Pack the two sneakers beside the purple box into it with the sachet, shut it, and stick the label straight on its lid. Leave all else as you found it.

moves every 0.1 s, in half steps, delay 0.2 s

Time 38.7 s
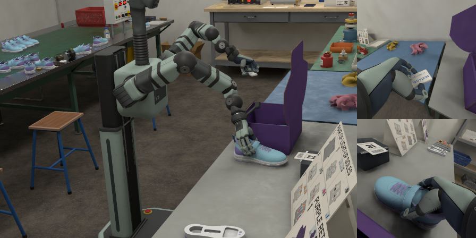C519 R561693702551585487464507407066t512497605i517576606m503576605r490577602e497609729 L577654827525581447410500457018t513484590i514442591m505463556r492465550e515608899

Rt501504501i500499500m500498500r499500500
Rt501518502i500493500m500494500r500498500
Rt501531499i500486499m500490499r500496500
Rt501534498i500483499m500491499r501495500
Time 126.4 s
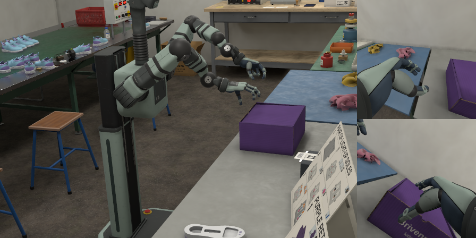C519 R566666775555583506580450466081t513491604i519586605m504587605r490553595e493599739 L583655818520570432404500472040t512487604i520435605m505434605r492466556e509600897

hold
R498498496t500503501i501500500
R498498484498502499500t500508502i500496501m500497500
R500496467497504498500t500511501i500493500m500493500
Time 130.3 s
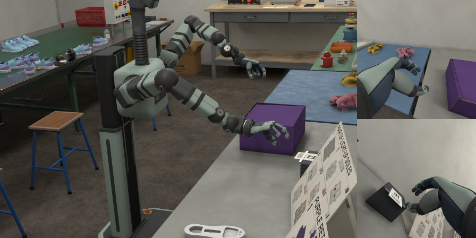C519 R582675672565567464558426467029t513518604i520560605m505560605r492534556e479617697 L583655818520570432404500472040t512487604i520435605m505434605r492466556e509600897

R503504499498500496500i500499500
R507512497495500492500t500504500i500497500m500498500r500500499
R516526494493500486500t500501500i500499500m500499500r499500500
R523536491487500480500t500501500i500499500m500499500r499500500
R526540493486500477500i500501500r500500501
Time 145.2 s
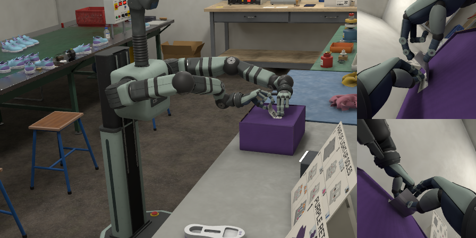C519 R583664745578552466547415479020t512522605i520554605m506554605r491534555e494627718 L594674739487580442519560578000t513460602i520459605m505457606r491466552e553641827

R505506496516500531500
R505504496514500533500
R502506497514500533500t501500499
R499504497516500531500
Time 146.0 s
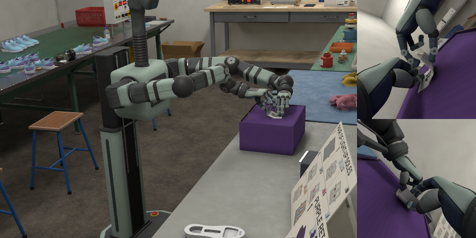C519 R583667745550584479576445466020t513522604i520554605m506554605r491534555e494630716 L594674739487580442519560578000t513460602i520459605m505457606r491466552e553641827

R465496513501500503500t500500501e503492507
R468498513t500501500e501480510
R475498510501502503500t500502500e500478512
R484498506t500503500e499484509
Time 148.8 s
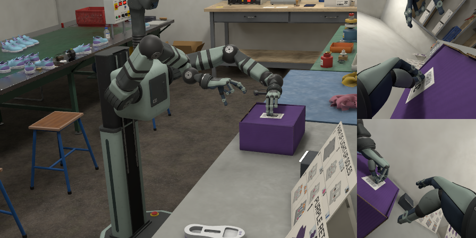C519 R545650731555580476573440467081t512490603i520589604m506590605r491534555e466589714 L583674743487581443519559579000t512460603i520461604m505458605r491466551e552628836

R461484475496500495500 L468510513t501495498i499503499m499505497
R465486477499500494500 L484518506t501494498i498504499r500500499
R474490481 L494518501t501493497i498505498m500506496
R484494488498502499500 L498510499t501494498i498507498m500507497r500499499
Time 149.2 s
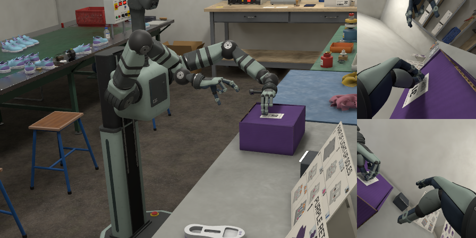C519 R537646726558577475571437469081t512490603i520589604m506590605r491534555e457584714 L578674745487581443519559579000t512460602i520459605m505458605r491466552e551624840

R492498495 L498510499t501498500i499504499m500504499r500499498
R497500498500500500500 Lr500499500
R498500499 Lr500500501
hold
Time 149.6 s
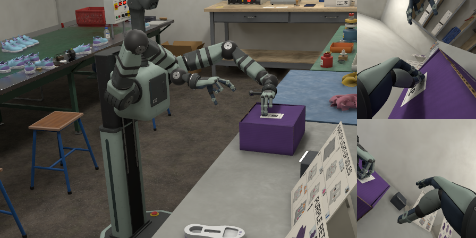C519 R534645724559577474570436469081t512490603i520589604m506590605r491534555e453583712 L578674745487580442519559578000t513460603i520460605m505458605r491465550e551624840

Lr500501501
L498504499
L498496499t501499499r500500501
L498476499t500511503i502492502m501492502r500500501
L500454504t500534504i504472503m501469503r500500503
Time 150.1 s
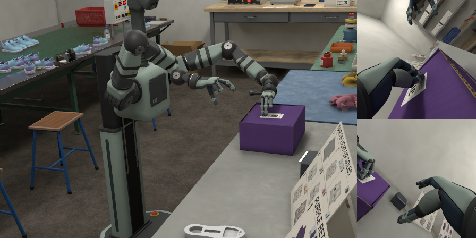C519 R534645724559577475570436468081t512490603i520589604m506590605r491534555e453583711 L578674745487581442519559578000t513459603i520459605m505458606r491466552e551624840

L499434516t499543502i501457500m501460501r500501503
L500428529t500539497i499466498m499464497
L505438548i498478496m499479496
L508454565i498490497
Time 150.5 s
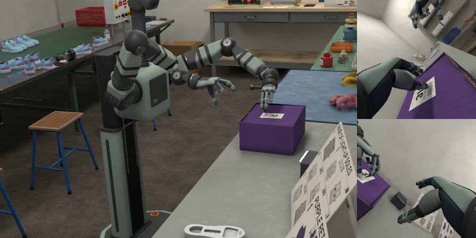C519 R535645723559577475570436468081t512490603i520589604m506590605r491534555e453583711 L579666747486581443519559579043t512488607i524433608m506431609r492466554e549620842

L508466576
L507468581
L508470584
L506470583
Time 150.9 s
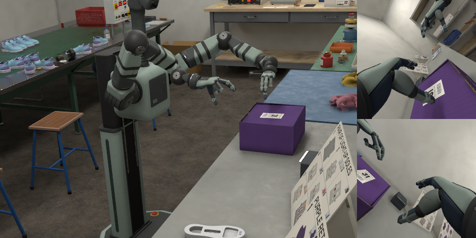C519 R535645724559577475570436468081t512490603i520589604m506590605r491534555e453583711 L581656759487581443519559579081t512510603i521411604m506411605r491467555e546614852

L506470583
L507470581
L507472578
L506474573
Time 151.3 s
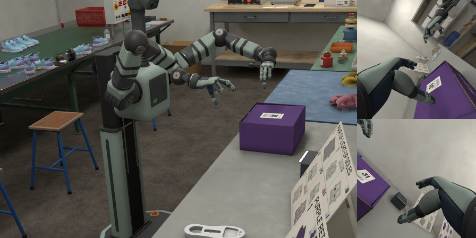C519 R535645724559577475570436468081t512490603i520589604m506590605r491534555e453583711 L583649777487581443519559579081t512510603i520411604m506410605r491467555e542613865

L503480554
L502486534
L499492516
hold
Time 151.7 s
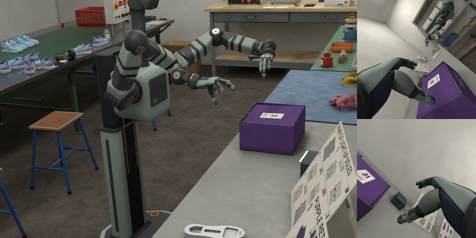C519 R535645724559577475570436468081t512490603i520589604m506590605r491534555e453583711 L585644792487581443519559579081t512510603i520411604m506410605r491467555e538614873

hold
hold
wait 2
L497500498
hold
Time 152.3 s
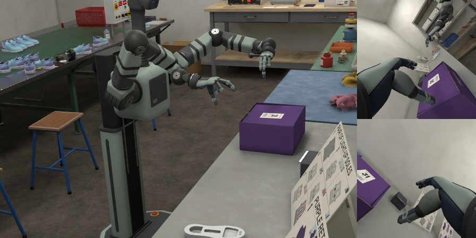C519 R535645724559577475570436468081t512490603i520589604m506590605r491534555e453583711 L585643795486581443519559579081t512510603i520411604m506410605r491467555e537615874

L497498498
hold
hold
hold
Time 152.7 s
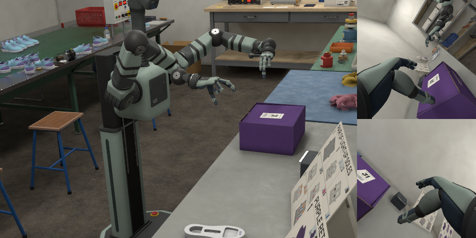C519 R535645724559577475570436468081t512490603i520589604m506590605r491534555e453583711 L585644794486581443519559579081t512510603i520411604m506410605r491467555e537615874

hold
hold
hold
hold
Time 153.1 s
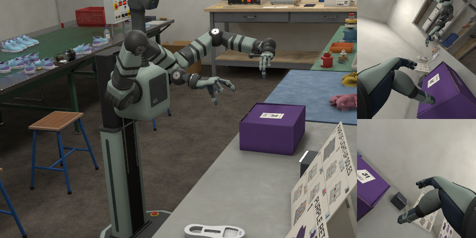C519 R535645724559577475570436468081t512490603i520589604m506590605r491534555e453583711 L585644794486581443519559579081t512510603i520411604m506410605r491467555e538615874

hold
hold
hold
hold
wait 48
done
